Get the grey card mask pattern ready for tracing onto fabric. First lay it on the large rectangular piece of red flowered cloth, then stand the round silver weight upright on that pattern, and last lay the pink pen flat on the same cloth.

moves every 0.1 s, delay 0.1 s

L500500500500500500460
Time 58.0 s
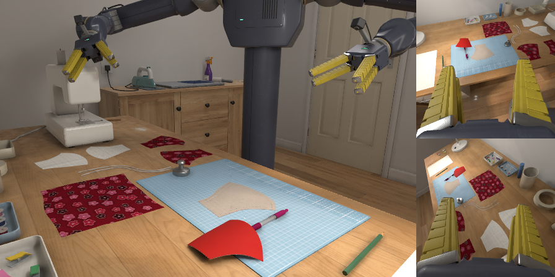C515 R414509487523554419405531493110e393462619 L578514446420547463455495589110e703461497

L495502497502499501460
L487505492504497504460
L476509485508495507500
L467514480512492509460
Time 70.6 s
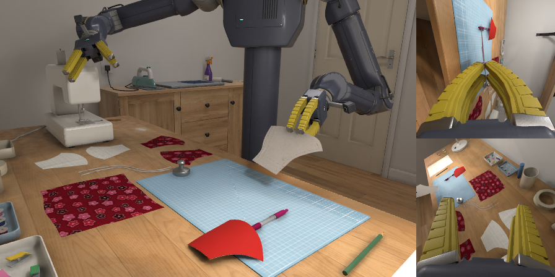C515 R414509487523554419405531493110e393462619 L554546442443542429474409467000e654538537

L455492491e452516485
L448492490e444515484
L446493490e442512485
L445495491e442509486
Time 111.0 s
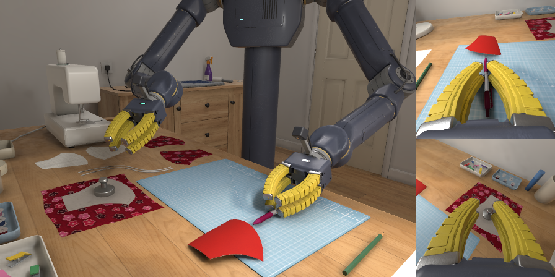C515 R450548423465545418408500539026e437520551 L535569393433531433430500571007e640520483

L489500532500492500500
L479500527500491500500
L471500520500491500500
L466500513499491501500
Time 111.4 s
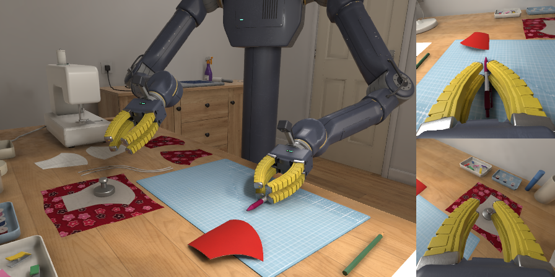C515 R450548423465545418408500539026e437521551 L528569406441532426421500562006e635527489

L465500509499492500500
L466500506500492500500
L466499502500492500500
L467500501500493500500
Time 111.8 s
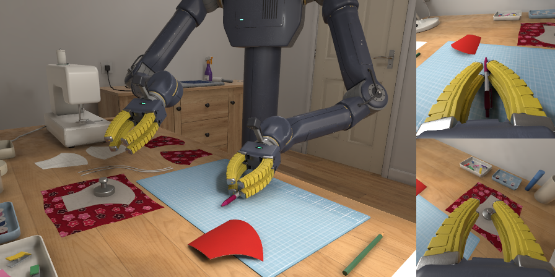C515 R450548423465545418408500539026e437521551 L514569409450531419415500552006e617533494

L469499499500494500500
L476500498500495500500
L484501499500496500500
L492501499
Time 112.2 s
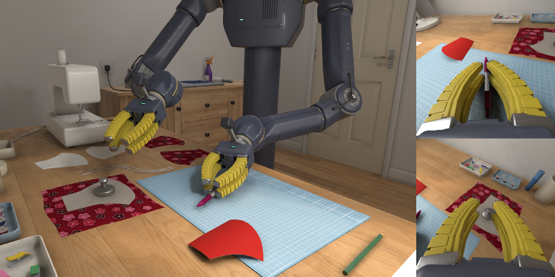C515 R450548423465545418408500539026e437521551 L502569409457531415411500545006e603534496

L497501500
hold
hold
hold
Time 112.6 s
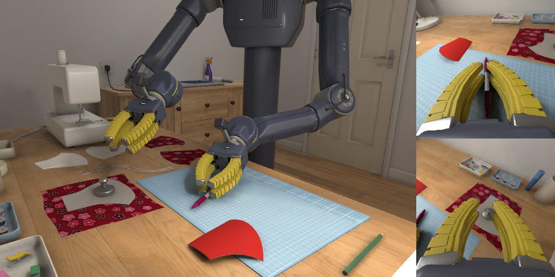C515 R450548423465545418408500539026e437521551 L501569409458531415410500544006e601534496

L501500499500500500519
hold
L500500500
hold
hold
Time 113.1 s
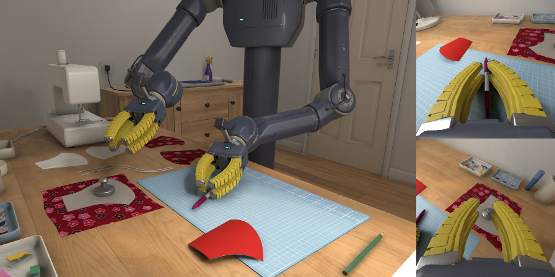C515 R450548423465545418408500539026e437521551 L501570409458531415410500544022e602534496

hold
L500496501
L501487502501500499500
L508477504503500499500
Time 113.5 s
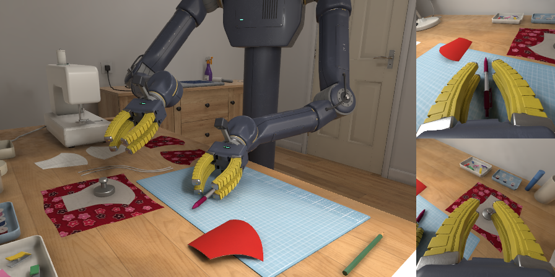C515 R450548423465545418408500539026e437521551 L501568409458531415410500544027e603534496

L518469506504501498500
R505500499 L529469509504501498533
R512501497499500500500 L540474509504501498500
R523503495498501501500 L546480509504501498500
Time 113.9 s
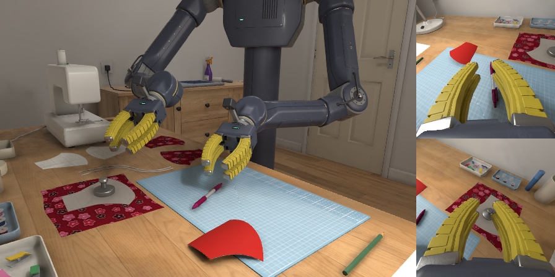C515 R451548423465545418408500539026e439521550 L510556412458537417411500545027e617533494

R535505493497502502500 L548481508504501498500
R543506491497502502500 L549481508505501498500
R548506490497502501500 L549482508505501497500
R549505489496502502500 L549481508504501497500e548485501
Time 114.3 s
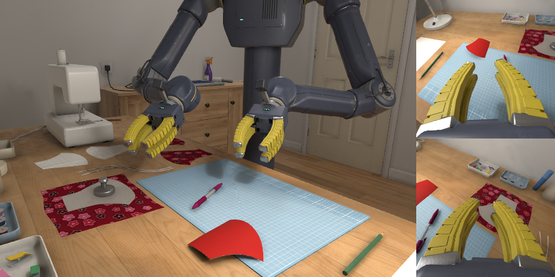C515 R467550419463541417409500541026e453527545 L531547416458544420411500546052e639528493

R549505489496502502500 L548481509504501498500
R547507490497502502500 L549482509505501498500
R545510489497501502500 L549482508505501498500
R539513489497501502500 L548482508504501498500
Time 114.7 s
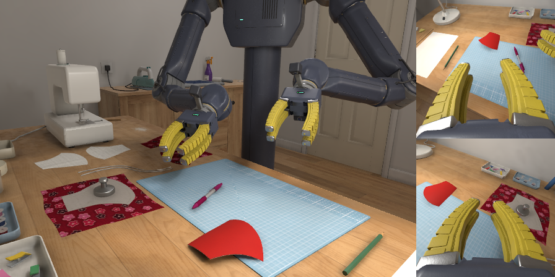C515 R487553415460536416410500543026e471531539 L552539420459550424412500547060e660519494

R532516490497501501500 L545482508504501497500
R525516491497500501500 L538485506504500498500
R517514493 L527490504503500499500
R510509496499500500500 L515495502
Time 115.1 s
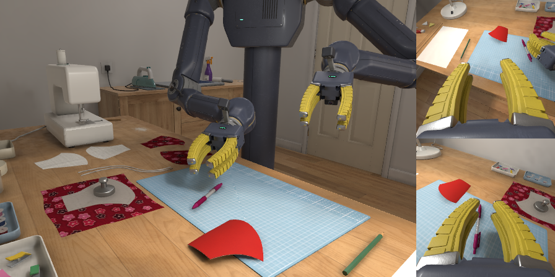C515 R500560410458531415410500544026e482531534 L569532423460555427412500548060e675506494

R504505498 L506498500
L502499500500500499500
hold
L500500500
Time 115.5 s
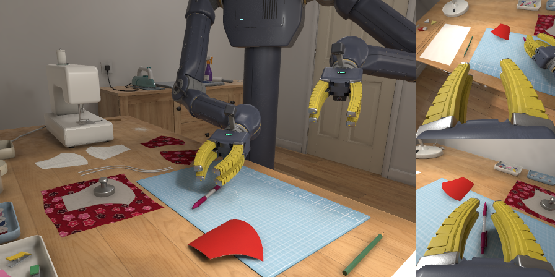C515 R502562410458531415410500544026e484530534 L572531424460556428413500549060e677505494

R500503500
R499509498500501500500
R500514498500501500487
R500517498500501500500
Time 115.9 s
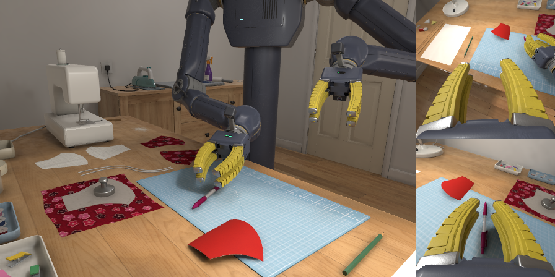C515 R502564409457531415411501545026e485530533 L572531424460556427413500549060e677505494

R500516500
R500511500
R500506500
hold
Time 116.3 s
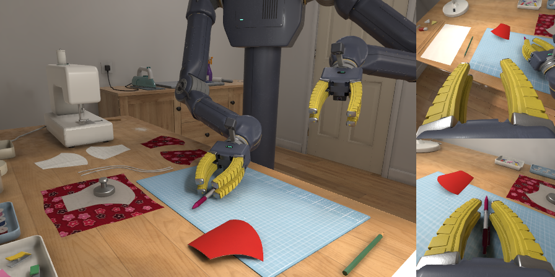C515 R502570409457531415411500546014e487530532 L572531424460556427413500548060e677505494

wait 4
R500502500
R500502500500500500493
hold
hold
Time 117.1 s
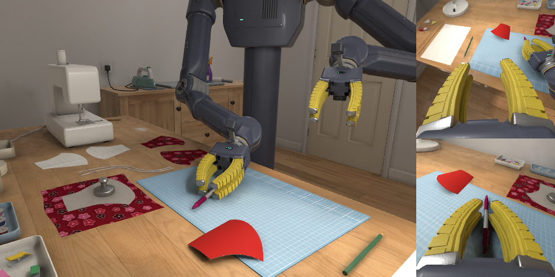C515 R502570409457531415411500545013e487530532 L572531424460556427413500549060e677505494

hold
hold
hold
hold
hold
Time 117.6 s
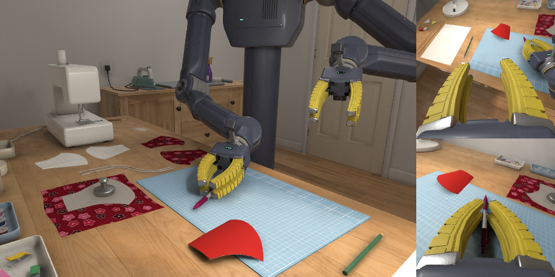C515 R502570409457531415411500545007e487530532 L572531424460556427413500549060e677505494

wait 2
R500500500
R499498500
R497492499500501500500
R493487497500503500500
R482486493500504500500
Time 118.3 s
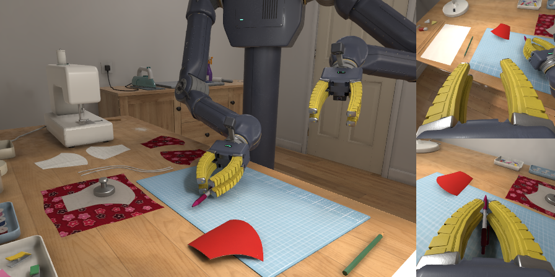C515 R500567408455531416412500547007e487530532 L572531424460556428413500549060e677505494

R470490490500505500500
R461494487500506500500
R459498485500507500500
R458500485500507500500
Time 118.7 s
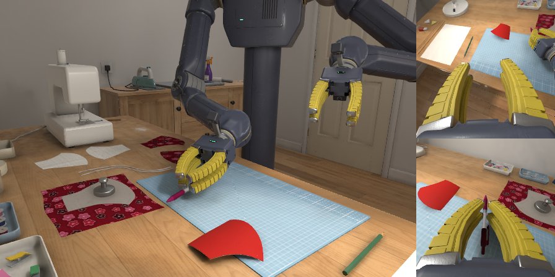C515 R485564403448531420416500555007e483526527 L572531424460556427413500549060e677505494

R458500485500507500500
R458500485500507500500
R459500485500506500500
R462502487500505500500
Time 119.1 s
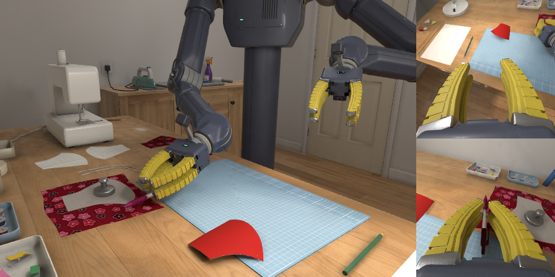C515 R467564396441531426422500563007e481519519 L572531424460556427413500548060e677505494

R466502489
R475502491
R482502494501501500500
R492502497
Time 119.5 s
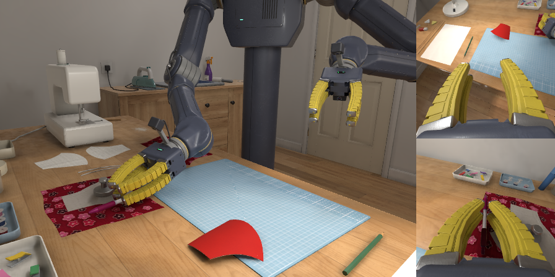C515 R455565392438531428424500565007e480513514 L572531424460556427413500548060e677505494

hold
hold
hold
R497504501
R493508501
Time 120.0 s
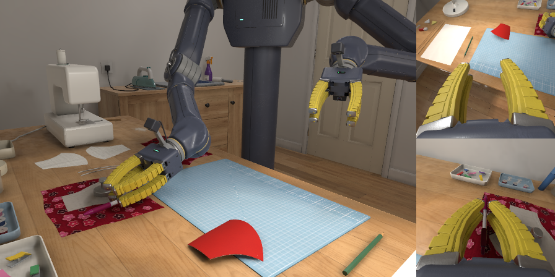C515 R455565392438531428424500565007e480513513 L572531424460556427413500549060e677505494

R494508501
R496506501
R498506501
R499506500
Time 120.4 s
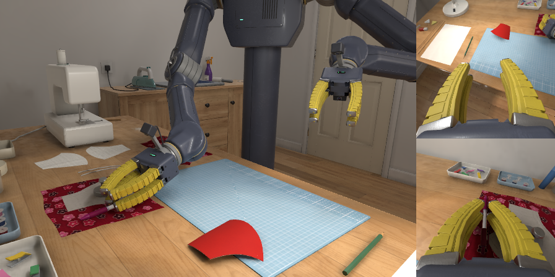C515 R452569393438531428424500565007e481511512 L572531424460556427413500548060e677505494

hold
hold
hold
R500499500
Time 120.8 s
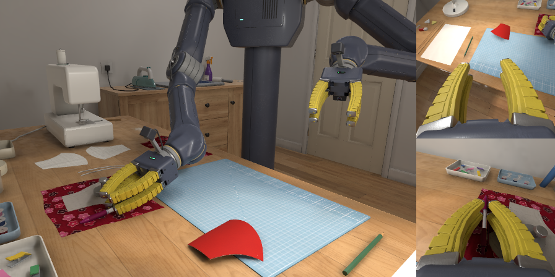C515 R452570392438531428424500565007e482511511 L572531424460556427413500549060e677505494

R501499499
hold
hold
R500501500
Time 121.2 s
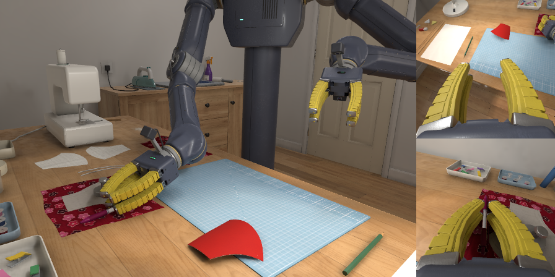C515 R453570392438531428424500565007e483511511 L572531424460556427413500549060e677505494

hold
hold
hold
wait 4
R499499500
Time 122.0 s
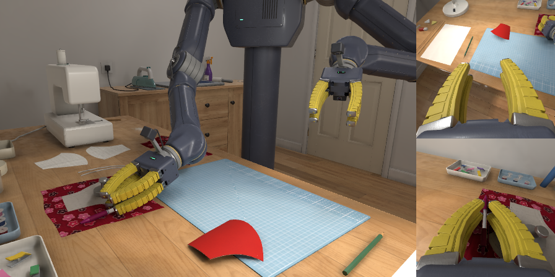C515 R453570392438531428424500565007e483510511 L572531424460556427413500549060e677505494

R499499501
hold
R500501500
R501501500
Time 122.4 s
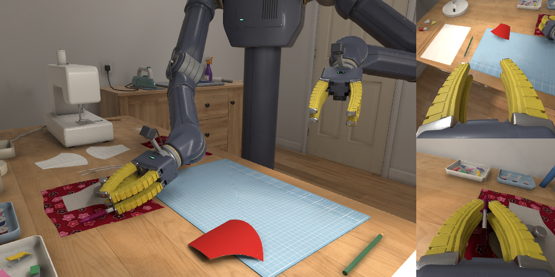C515 R452570392438531428424500565007e482511511 L572531424460556427413500549060e677505494

R501501500
hold
hold
hold
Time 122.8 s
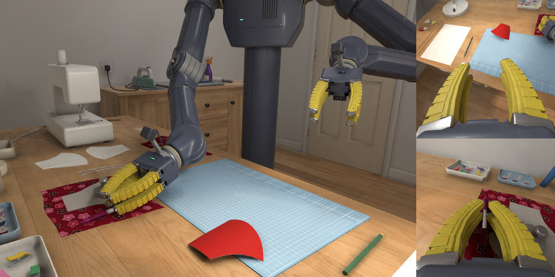C515 R453570392438531428424500565007e483511511 L572531424460556427413500549060e677505494

hold
R499499500
hold
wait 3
R500501500
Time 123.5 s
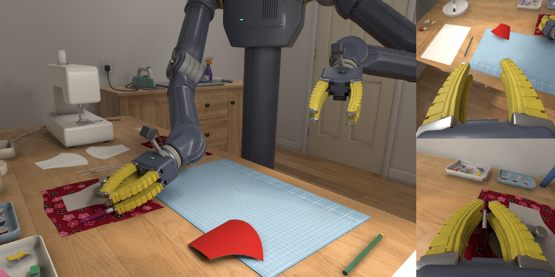C515 R452570392438531428424500565007e482511511 L572531424460556427413500549060e677505494

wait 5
R500500500500500500509
hold
hold
hold
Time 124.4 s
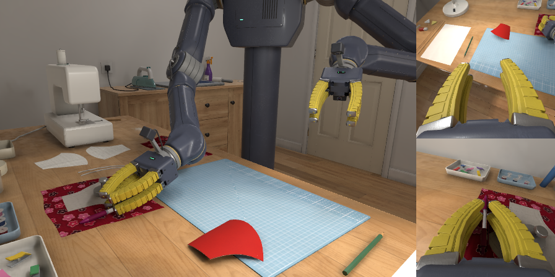C515 R452570392438531428424500565007e482511511 L572531424460556427413500549060e677505494

hold
hold
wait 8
R500499501
R500499501500500500496
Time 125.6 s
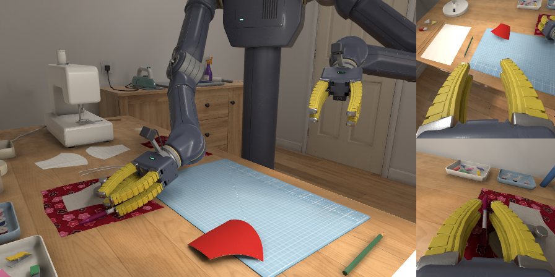C515 R452570392438531428424500565017e482511511 L572531424460556427413500549060e677505494

hold
hold
hold
hold
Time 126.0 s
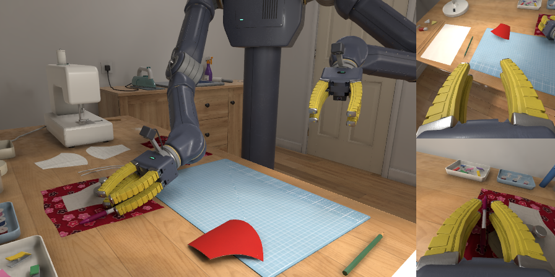C515 R452570393438531428424500565014e482511512 L572531424460556427413500549060e677505494

hold
hold
hold
R500501500
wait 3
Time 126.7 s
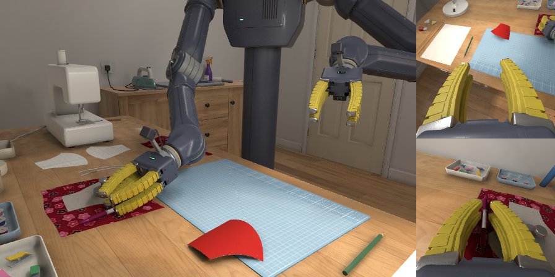C515 R452570393438531428424500565014e482511511 L572531424460556427413500549060e677505494

hold
hold
R499499500
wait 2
R501501500
hold
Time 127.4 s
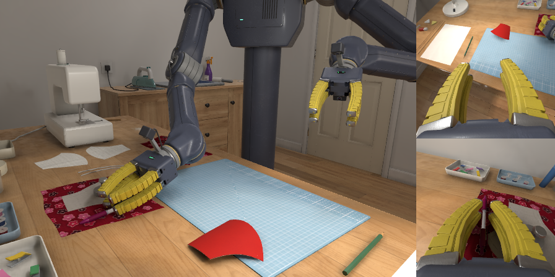C515 R452570393438531428424500565014e482511511 L572531424460556427413500549060e677505494

R500500500
hold
R500500500500500500493
hold
R500500500
hold
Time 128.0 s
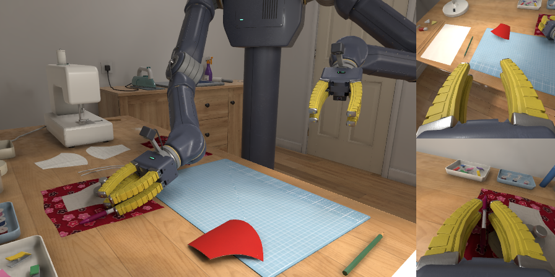C515 R452570393438531428424500565014e482511511 L572531424460556427413500549060e677505494

hold
hold
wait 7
R501500500
hold
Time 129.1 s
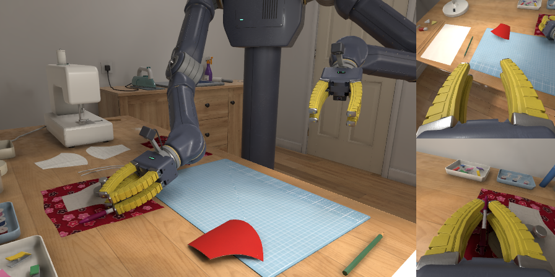C515 R452570393438531428424500565006e482511511 L572531424460556427413500549060e677505494

hold
hold
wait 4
R500500499
hold
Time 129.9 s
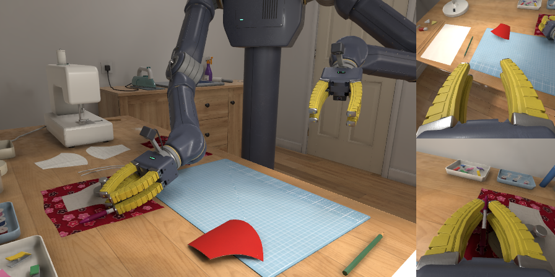C515 R452570393438531428424500565006e482511511 L572531424460556427413500549060e677505494

hold
hold
hold
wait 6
R500500501
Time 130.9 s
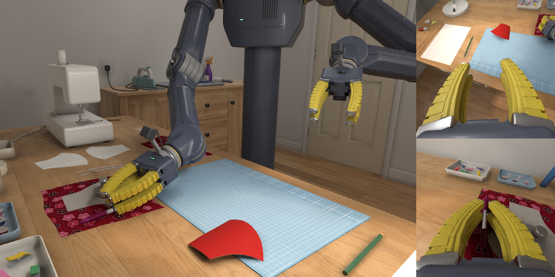C515 R452570392438531428424500565006e482511511 L572531424460556427413500549060e677505494

R499500501
R499500501
R500499500
hold
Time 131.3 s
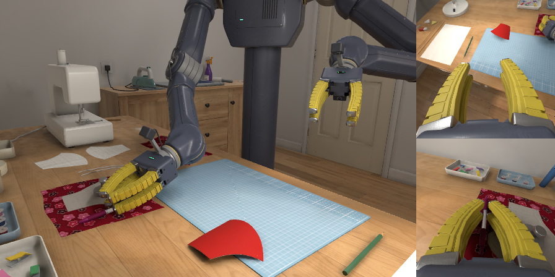C515 R452570393438531428424500565006e481511512 L572531424460556428413500549060e677505494

hold
hold
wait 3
R500501500
hold
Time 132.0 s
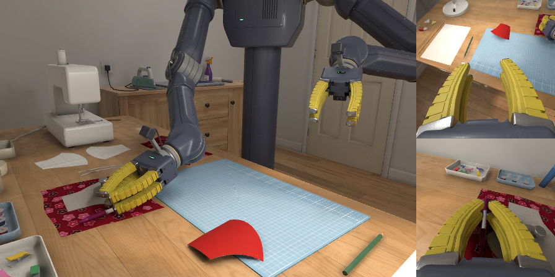C515 R452570393438531428424500565006e482511512 L572531424460556427413500549060e677505494

hold
R501500499
hold
hold
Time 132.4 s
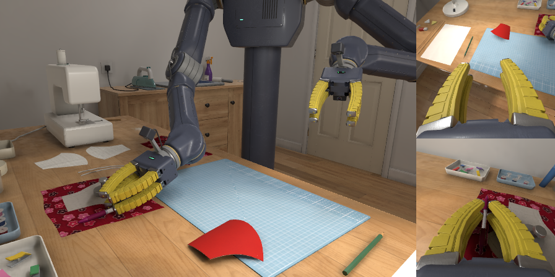C515 R452570393438531428424500565006e482511511 L572531424460556427413500549060e677505494

hold
hold
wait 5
R500500500500499500506
hold
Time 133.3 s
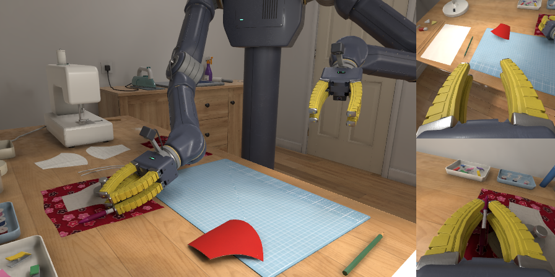C515 R452570393439531427424500565006e482511512 L572531424460556427413500549060e677505494

hold
hold
hold
hold
hold
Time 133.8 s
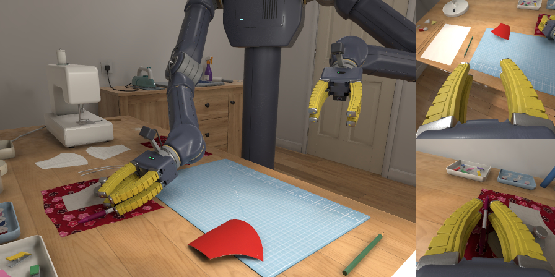C515 R452570393439531427423500564014e481511512 L572531424460556427413500549060e677505494

hold
hold
hold
hold
hold
R500500500500500500493
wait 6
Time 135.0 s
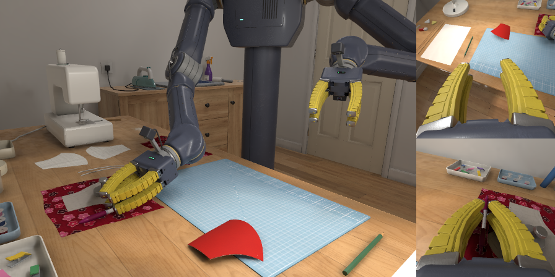C515 R452570393439531427423500564006e481511512 L572531424460556427413500549060e677505494

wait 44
R501500500
R501500501
hold
hold
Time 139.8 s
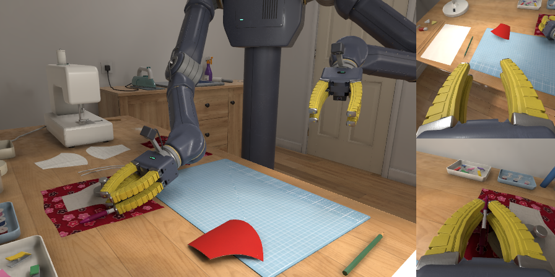C515 R453570393439531427423500564005e481512512 L572531424460556427413500549060e677505494

hold
R499501499
hold
hold
R500500500
